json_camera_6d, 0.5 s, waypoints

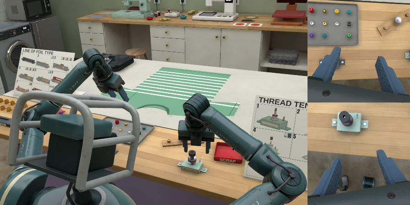R 143 154 1061, 10 68 72, 98 4 -17, 60. L -134 -20 1240, 35 62 70, 78 23 -59, 60. Base. Camera 764, -6 -90 -43
{"right": {"position": [0.143, 0.154, 1.061], "rotation": [0.144, -0.729, 0.669, 0.985, 0.037, -0.171], "gripper": 0.060}, "left": {"position": [-0.134, -0.020, 1.240], "rotation": [0.522, -0.753, 0.401, 0.778, 0.227, -0.586], "gripper": 0.060}, "base": [0.000, 0.000, 0.000]}

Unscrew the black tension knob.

{"right": {"position": [0.143, 0.154, 1.061], "rotation": [0.144, -0.730, 0.669, 0.985, 0.037, -0.171], "gripper": 0.060}, "left": {"position": [-0.133, -0.021, 1.240], "rotation": [0.522, -0.753, 0.400, 0.778, 0.228, -0.586], "gripper": 0.060}, "base": [0.060, 0.059, -0.044]}
